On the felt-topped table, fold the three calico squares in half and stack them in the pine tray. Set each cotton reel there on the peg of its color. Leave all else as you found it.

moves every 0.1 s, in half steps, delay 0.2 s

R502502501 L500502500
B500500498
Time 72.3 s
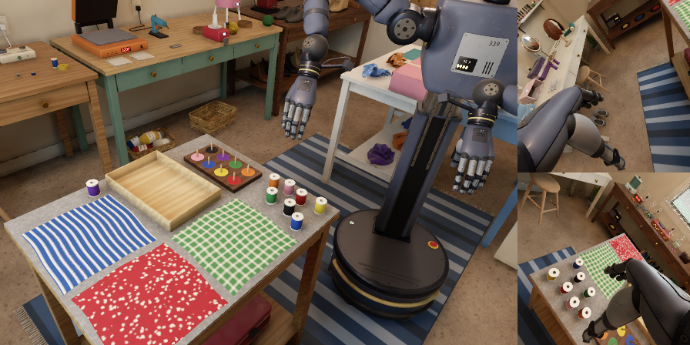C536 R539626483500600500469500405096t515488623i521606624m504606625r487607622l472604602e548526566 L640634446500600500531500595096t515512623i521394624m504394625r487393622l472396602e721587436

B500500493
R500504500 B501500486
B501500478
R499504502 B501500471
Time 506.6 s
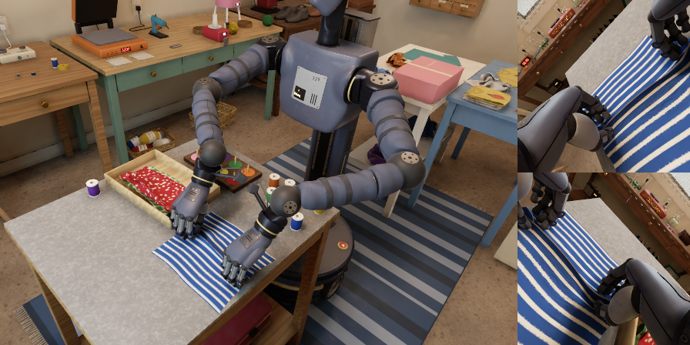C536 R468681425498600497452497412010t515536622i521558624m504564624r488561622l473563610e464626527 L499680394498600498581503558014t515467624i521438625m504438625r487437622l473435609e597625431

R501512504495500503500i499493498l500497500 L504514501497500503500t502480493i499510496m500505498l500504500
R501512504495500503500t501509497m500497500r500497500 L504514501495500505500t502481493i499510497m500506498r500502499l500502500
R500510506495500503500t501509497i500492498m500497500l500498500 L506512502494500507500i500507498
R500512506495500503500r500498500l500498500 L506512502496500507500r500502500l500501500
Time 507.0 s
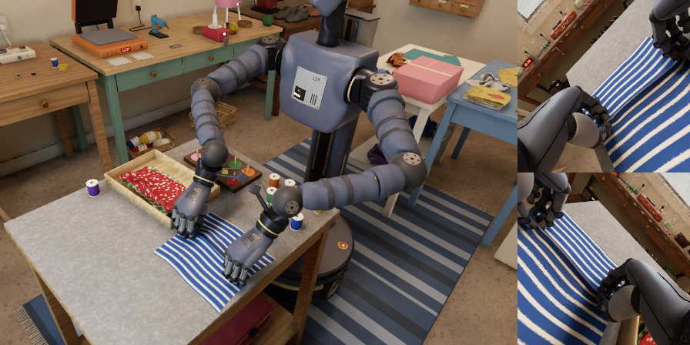C536 R468681426497600493452492412001t516543620i520557623m504560623r488559622l473560610e463627528 L500681394495600497581506558001t516458622i521444623m504440624r487443622l472441609e598625431

R501512504495500503500t501510496i500490497m500496499r500498500l500498500 L506512502496500507500i500508497m500506498l500502500
R503512505495500503500t501511496r500498500l500498500 L505512503497500505500t501487494m500507498r500502500
R501512504497500503500 Li499509497l500502500
Ri499489497m500497499r500498500l500499500 L504510501500500500500
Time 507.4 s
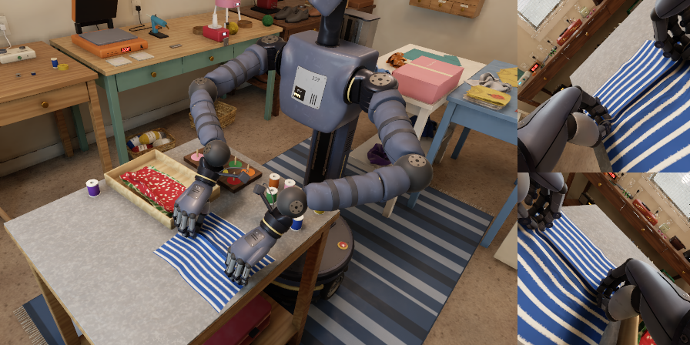C536 R468681426494599489453487413000t516543621i521557624m504558623r488556622l473558610e461628530 L500681395489599493581513557000t516456621i521443624m504442624r487445622l472443609e602626431

R499512502m500496499l500499500 Lt502488495i499510497r500501500
Rt501511495i499488496l500499500
Rm500496499r500499500l500498500 Li499511496m501504499
Rt501512495i499487496m500496499 Lt502487495r500501500l500501500
hold
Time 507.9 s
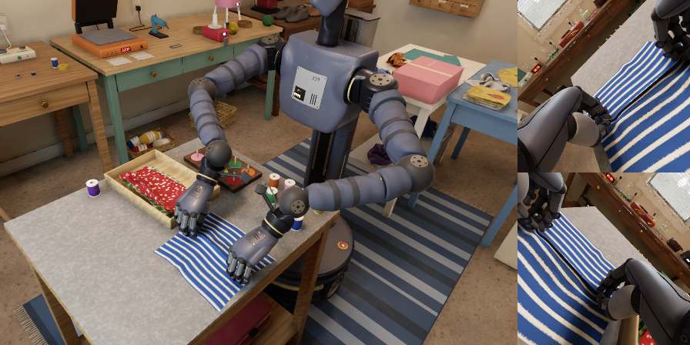C536 R469681426493599487453485413000t516543621i521558625m504558624r488554622l473556610e460628531 L500681395488599492581514557000t516455621i521443625m504444624r487446622l472444609e603627432

Rr500499500 Li499512496r500501500
Rt502513495m501496499r500498500l500499500 Lm500505498l501501500
Lt502487494r500501500
Ri500487495
Rt502514494i500486495m500495498l500499500 Lt502486494i499513495l500501500
R499512502 L501510498
R500506500 L501504498
R500498500500500500500 L500496500500500500500
R500488500 L500486500
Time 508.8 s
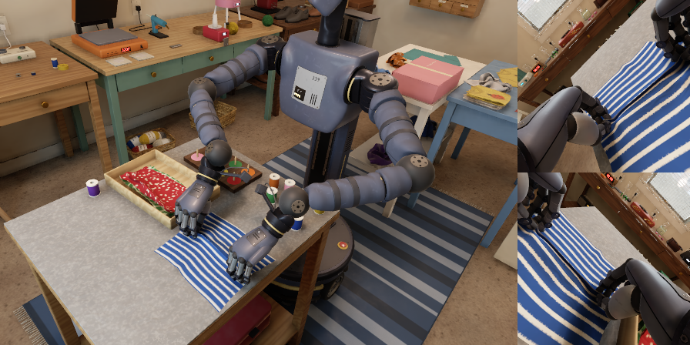C536 R469681427493599487453486413000t516543622i522557626m504556624r488552622l473553610e460628531 L500681395488599492581514557000t516455622i521442625m504444624r487448622l473447609e603627432

R500480500r500499500 L500476500
R502472501i498486495 L499470502
R502468501 L501468502
R499464502t501515494m500495498e492468500 L502464501
